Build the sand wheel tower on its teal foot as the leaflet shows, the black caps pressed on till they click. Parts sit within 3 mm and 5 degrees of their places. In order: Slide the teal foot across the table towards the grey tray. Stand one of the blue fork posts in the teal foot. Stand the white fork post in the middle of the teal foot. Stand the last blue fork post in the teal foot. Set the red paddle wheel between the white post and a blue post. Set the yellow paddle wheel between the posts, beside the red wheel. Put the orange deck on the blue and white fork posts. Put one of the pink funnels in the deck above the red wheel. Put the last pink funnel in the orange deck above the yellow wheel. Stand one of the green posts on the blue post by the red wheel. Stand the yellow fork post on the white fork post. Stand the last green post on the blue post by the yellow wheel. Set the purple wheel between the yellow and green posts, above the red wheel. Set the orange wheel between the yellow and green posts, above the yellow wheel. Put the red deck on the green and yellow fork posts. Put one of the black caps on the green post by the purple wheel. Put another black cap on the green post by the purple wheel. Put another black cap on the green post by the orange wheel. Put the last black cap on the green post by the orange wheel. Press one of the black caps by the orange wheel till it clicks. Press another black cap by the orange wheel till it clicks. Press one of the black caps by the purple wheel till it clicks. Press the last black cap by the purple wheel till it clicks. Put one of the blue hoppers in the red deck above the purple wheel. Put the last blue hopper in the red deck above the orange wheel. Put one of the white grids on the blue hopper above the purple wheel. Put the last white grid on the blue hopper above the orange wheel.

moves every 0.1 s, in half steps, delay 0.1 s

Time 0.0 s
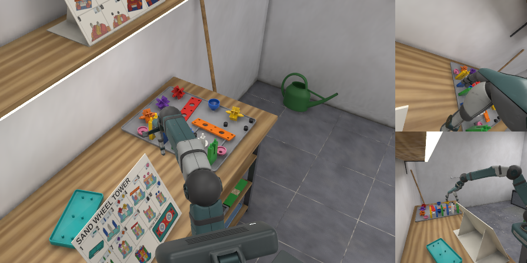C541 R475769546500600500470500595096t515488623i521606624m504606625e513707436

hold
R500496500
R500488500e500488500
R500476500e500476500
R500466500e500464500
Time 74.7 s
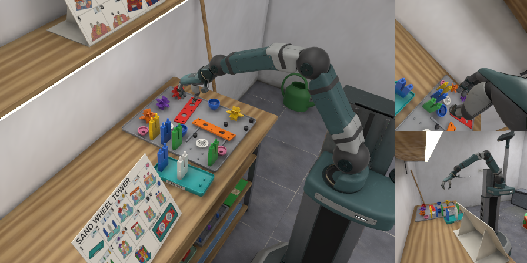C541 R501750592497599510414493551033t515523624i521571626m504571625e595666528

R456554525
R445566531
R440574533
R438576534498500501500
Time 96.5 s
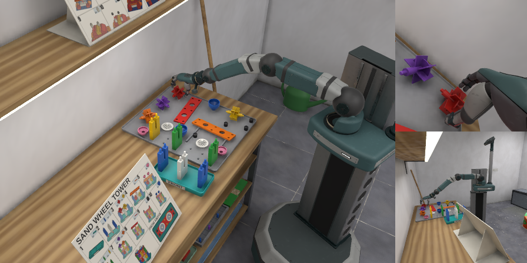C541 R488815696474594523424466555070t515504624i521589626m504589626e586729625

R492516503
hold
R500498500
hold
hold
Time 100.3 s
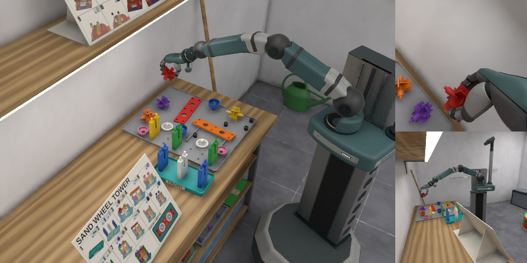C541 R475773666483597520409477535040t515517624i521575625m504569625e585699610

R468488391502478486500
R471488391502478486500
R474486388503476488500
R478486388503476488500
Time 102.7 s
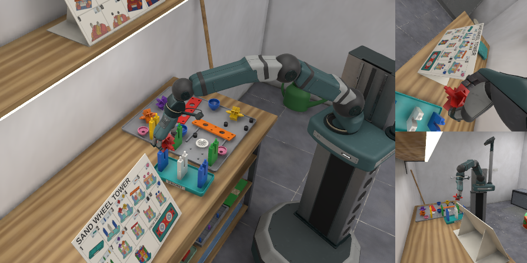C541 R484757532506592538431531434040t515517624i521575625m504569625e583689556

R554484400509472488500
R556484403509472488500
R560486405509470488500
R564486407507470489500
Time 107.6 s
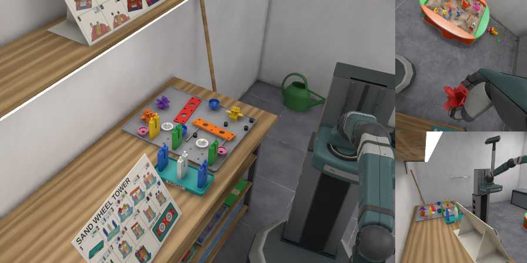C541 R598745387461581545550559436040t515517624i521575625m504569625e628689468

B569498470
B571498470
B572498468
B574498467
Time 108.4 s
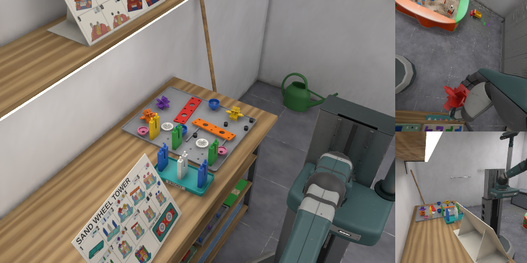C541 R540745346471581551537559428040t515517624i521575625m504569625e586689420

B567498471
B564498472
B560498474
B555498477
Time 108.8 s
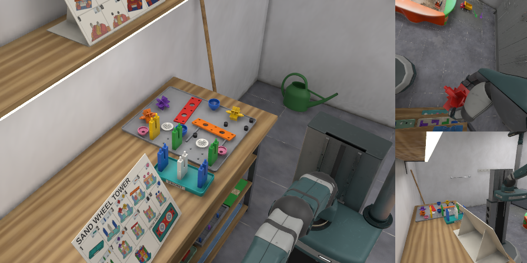C541 R511745331475581554530559425040t515517624i521575625m504569625e562689400

B549499480
B543499482
R504498500 B537499484
B531499486
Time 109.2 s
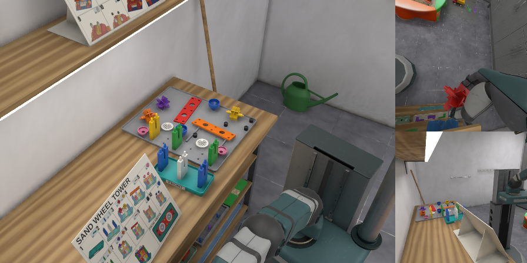C541 R490745322479581555526559423040t515517624i521575625m504569625e544689387

B524499490
R501498502 B516499494
B509499497
hold
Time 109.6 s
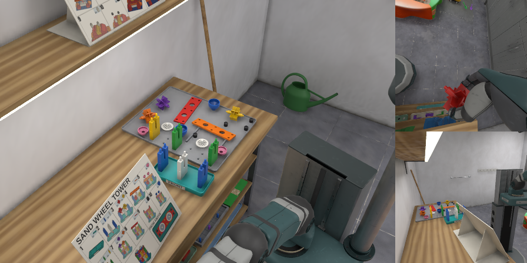C541 R480745318480581556524559423040t515517624i521575625m504569625e535689381

hold
hold
hold
hold
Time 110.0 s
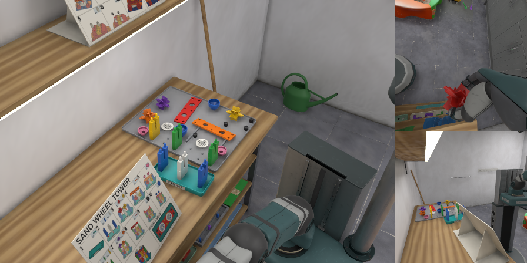C541 R480745318480581556524559423040t515517624i521575625m504569625e534689380

hold
hold
hold
R484500512500508500500 B500500500
R467500527500516500500
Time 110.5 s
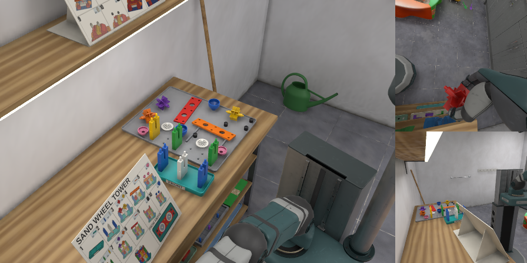C541 R479745318481581556523559423040t515517624i521575625m504569625e533689381

R450500544500526500500
R438500556500532500500
R433498563500536500500
R432498566500538500500
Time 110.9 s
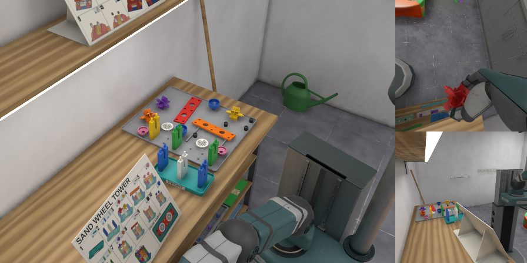C541 R470745326490581558510559420040t515517624i521575625m504569625e529690384

R435500570500540500500
R436500571500538500500
R438498575500538500500
R441500577500538500500
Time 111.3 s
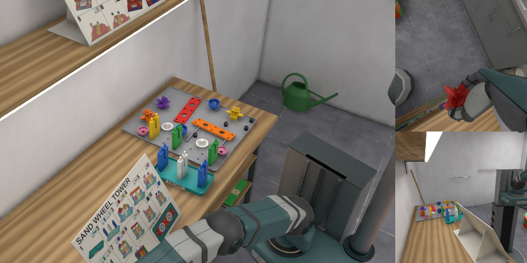C541 R455745343510581558484559421040t515517624i521575625m504569625e520691393

R445500580500538500500
R446500581500538500500
R449500582500538500500
R452500583500538500500
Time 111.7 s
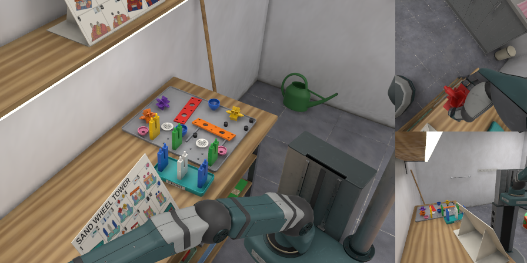C541 R444745360526581553463559428040t515517624i521575625m504569625e514692401

R455500585500536500500
R458500586500536500500
R460498589500538500500
R463498590499538498500
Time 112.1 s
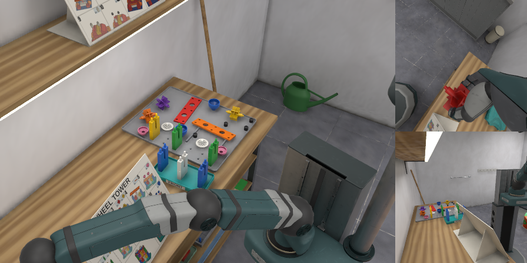C541 R436745375538581545447559439040t515517624i521575625m504569625e510692408

R467500590499538498500
R470500590500538500500
R472498594500538500500
R475498594500538500500
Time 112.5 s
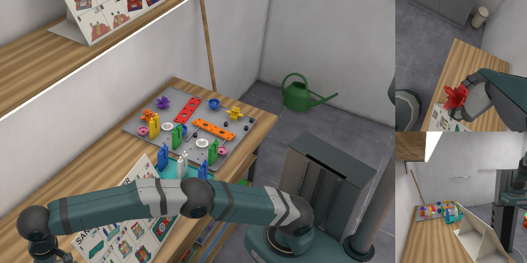C541 R429745396551581530430559459040t515517624i521575625m504569625e506693420

R479500594500538500500
R482500595500538500500
R488500596500536500500
R490500597500536500500
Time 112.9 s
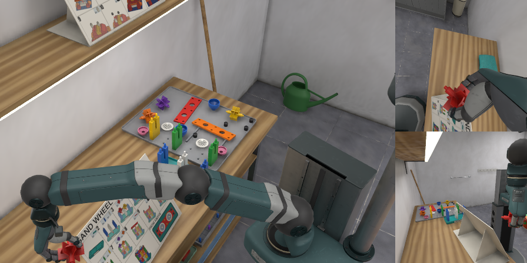C541 R425745416557581515422559480040t515517624i521575625m504569625e505692430

R492500596500538500500
R495500596500538500500
R498500597500538500500
R500498598500538500500t503519497m500495498
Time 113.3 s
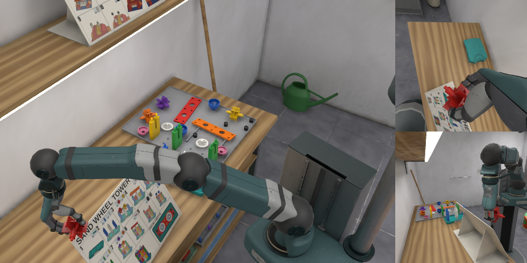C541 R423745433559580500420559500040t515517624i521575625m504569625e505691437

R505498597499538498500
R509500597499538498500
R514502597500538500500
R515500596500536500500
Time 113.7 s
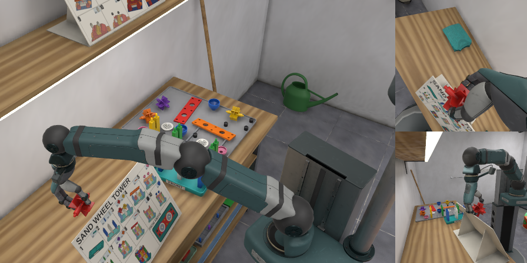C541 R424745454558580483423560522040t516517624i521575625m504569625e505691447

R518498596500536500500
R522500594500538500500t500519497
R526498594500538500500
R529498592500538500500
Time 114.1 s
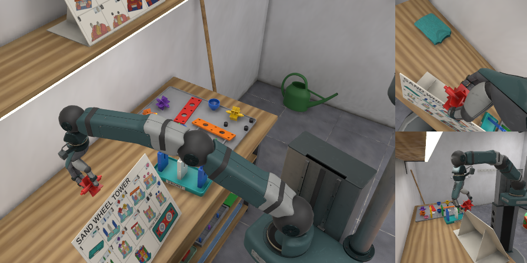C541 R428745474551580468432560543040t516517624i521575625m504569625e508690457

R531500591500538500500
R534500592500538500500
R537498590500538500500
R539500588500538500500
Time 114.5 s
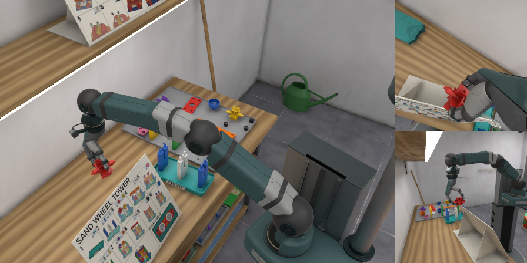C541 R434745493540580455447560560040t515517624i521575625m504569625e513688466

R543500586500538500500
R547500586500538500500
R550498584500538500500
R554500582500536500500
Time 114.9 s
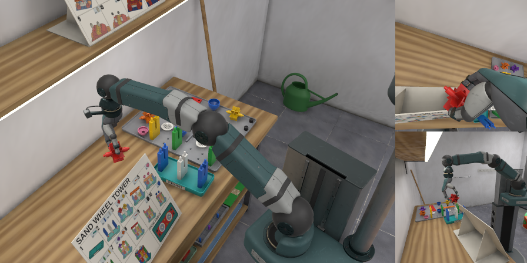C541 R442745511525580445466560572040t515517624i521575625m504569625e518686474

R555500579500536500500
R556500578499538498500
R560500576499538498500
R561500575500538500500
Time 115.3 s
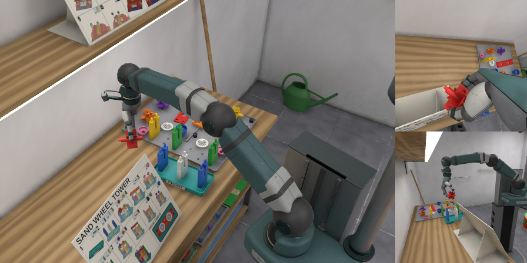C541 R453745528510579440488561579040t515517624i521575625m504569625e524685481

R567498572500538500500
R567498569500538500500
R570500566500538500500
R571502564500538500500
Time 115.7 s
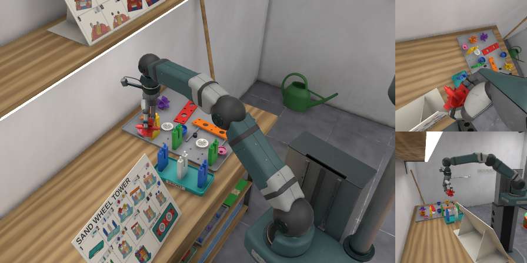C541 R466745544493579440511561579040t515517624i521575625m504569625e532684487

R572506562500536500500
R568518555500534500500
R549546538500524500500
R528574520500514500500
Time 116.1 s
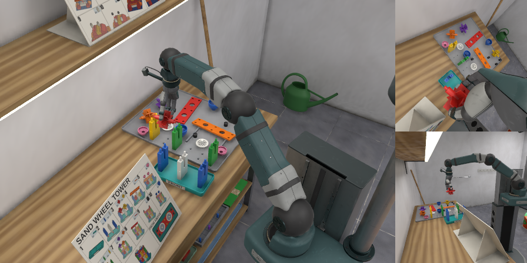C541 R481747557477579444532561573040t515517624i521575625m504569625e539682492

R511590507
R504586502
R500554500
Rm500496500
